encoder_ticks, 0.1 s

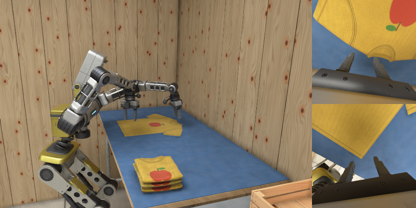R joints 148 -9 -119 91 -25 67 -2, 317 94 116, 0 0 -100, 94 -33 0, 56. L joints 113 27 -119 50 -71 82 -140, 622 290 83, 18 8 -98, -38 93 0, 56. Torso joints 224. Base. Camera 587 -1436 611, -7 97 -25, 100 7 1
3736,1943,693,3083,1760,2812,2029,56,3337,2360,697,2619,1242,2978,459,56,224,0,0,2048

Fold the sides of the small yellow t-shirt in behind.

3721,1924,705,3094,1745,2787,2168,56,3323,2353,696,2607,1240,2968,456,56,224,0,0,2048
